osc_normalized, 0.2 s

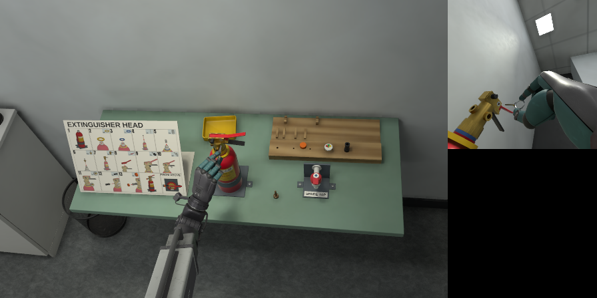R 662 83 306, 94 -34 0, -1 -1 100, 4, tips 15 32 122, 16 67 123, 7 34 80, -8 29 72, -17 31 64. Base. Camera -26 -353 1557, 48 28 -83, 29 -94 -15

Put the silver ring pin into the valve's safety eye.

[0.014, 0.007, -0.007, 0.000, 0.000, 0.000, 1.00, 0.000, 0.000, 0.000, 0.000, 0.000, 0.000, 0.000, 0.000, 0.000, 0.000, 0.000, 0.000, 0.000, 0.000, 0.000, 0.000, 0.000, 0.000]
